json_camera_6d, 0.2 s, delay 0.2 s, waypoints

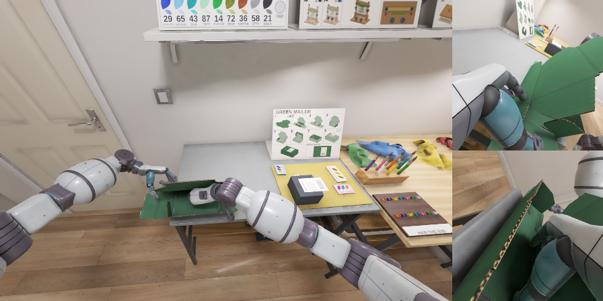R -119 220 807, -10 17 98, -99 6 -11, 81, tips 21 -13 152, 23 122 155, 9 54 93. L -281 194 781, 46 88 -13, -80 35 -48, 52, tips 22 -9 153, 21 -108 154, 9 -55 93. Base. Camera 1523, 0 -74 -67
{"right": {"position": [-0.119, 0.220, 0.807], "rotation": [0.074, 0.983, -0.165, -0.993, 0.057, -0.107], "gripper": 0.081, "thumb": [0.021, -0.013, 0.152], "index": [0.023, 0.122, 0.155], "middle": [0.009, 0.054, 0.093]}, "left": {"position": [-0.281, 0.194, 0.781], "rotation": [0.378, -0.323, -0.868, -0.802, 0.354, -0.481], "gripper": 0.052, "thumb": [0.022, -0.009, 0.153], "index": [0.021, -0.108, 0.154], "middle": [0.009, -0.055, 0.093]}, "base": [0.000, 0.000, 0.000]}

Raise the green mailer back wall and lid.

{"right": {"position": [-0.115, 0.231, 0.819], "rotation": [0.085, 0.979, -0.186, -0.994, 0.071, -0.083], "gripper": 0.066, "thumb": [0.033, -0.009, 0.154], "index": [0.029, 0.113, 0.157], "middle": [0.009, 0.054, 0.093]}, "left": {"position": [-0.287, 0.167, 0.811], "rotation": [0.375, -0.327, -0.868, -0.809, 0.341, -0.478], "gripper": 0.048, "thumb": [0.022, -0.009, 0.153], "index": [0.023, -0.100, 0.155], "middle": [0.008, -0.055, 0.093]}, "base": [0.000, 0.000, 0.000]}
